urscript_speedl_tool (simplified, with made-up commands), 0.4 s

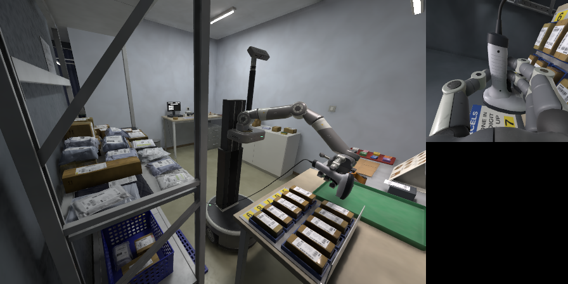R 556 334 639, -79 0 -61, -11 98 14, 28, tips 0 -22 174, 30 26 179, 0 29 180, -30 52 179. Base. Camera 1434, 1 31 95, 100 -3 0

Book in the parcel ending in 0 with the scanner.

speedl(in_tool([0.061, 0.012, -0.169, 0.00, 0.00, 0.00]), a=5)
rq_move(234)
set_thumb([0.000, 0.000, 0.000])
set_index([0.000, 0.000, 0.000])
set_middle([0.000, 0.000, 0.000])
set_ring([0.000, 0.000, 0.000])
set_base([0.000, 0.000, 0.000])
